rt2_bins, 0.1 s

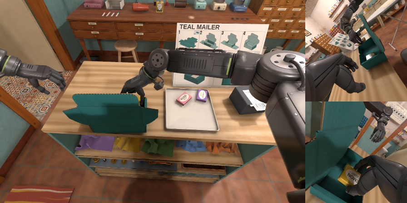R 490 78 941, -14 6 -99, 4 100 5, 41, tips 13 9 105, 20 62 105, 5 63 105, -8 35 48, -18 35 43. L 504 363 992, 4 -13 -99, -27 95 -14, 41, tips 13 -13 104, 18 -67 105, 4 -67 105, -11 -67 102, -23 -68 91. Base. Head 0 50. Camera 131 2 1372, 64 0 -77, 0 -100 0

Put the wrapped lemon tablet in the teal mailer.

0 128 131 122 128 128 128 172 128 128 128 128 128 128 128 128 128 128 128 128 128 128 128 128 128 128 128 128 128 123 128 128 128 128 128 128 128 128 128 128 128 128 128 128 128 128 128 128 128 128
